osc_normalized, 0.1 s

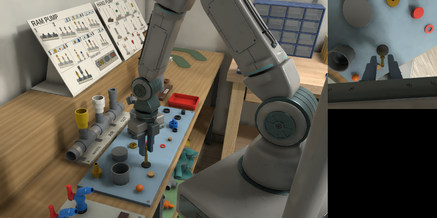R 422 118 856, 0 0 -100, 5 -100 0, 22. Base. Camera -204 589 1433, 67 -57 -48, -64 -77 4

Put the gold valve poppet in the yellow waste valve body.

[0.000, 0.000, -0.002, 0.000, 0.000, 0.000, 1.00, 0.000, 0.000, 0.000]
